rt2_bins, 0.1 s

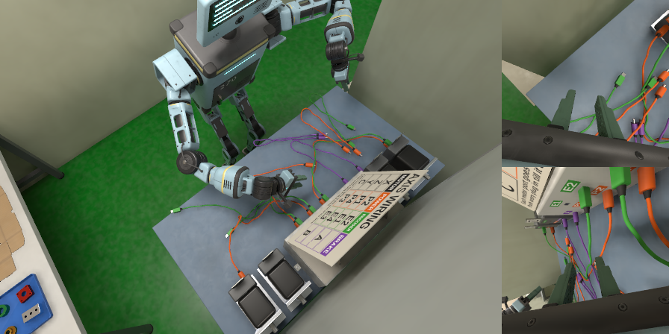R 648 -108 142, 23 80 -56, 7 -59 -81, 31. L 448 378 172, 34 25 -91, 58 -82 0, 31. Base. Camera 894 -494 1198, -37 23 -90, 64 76 -7

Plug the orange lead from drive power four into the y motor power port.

0 125 134 127 112 125 139 184 128 128 128 128 128 128 183 128 128 128
